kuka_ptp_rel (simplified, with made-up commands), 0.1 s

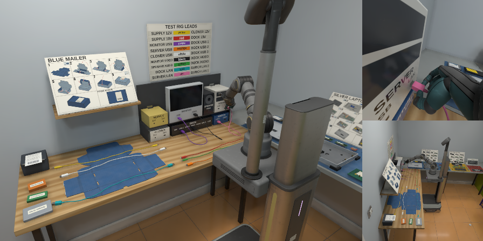R joints 23 54 -3 73 -66 23 135, 628 -319 121, 56 -2 -83, -2 -100 0, 4, tips 15 27 90, 15 50 92, 5 37 57. Torso joints 579. Base. Camera -619 847 753, 79 -47 -40, -52 -86 -1

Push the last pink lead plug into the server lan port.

PTP_REL {A1 -0.05, A2 0.12, A3 0.10, A4 -0.30, A5 0.19, A6 0.38, A7 -0.06}
GRIP(0.0)
SET_index({index_x 0.5, index_y -1.5, index_z -1.5})
SET_middle({middle_x 0.0, middle_y 0.0, middle_z -1.5})
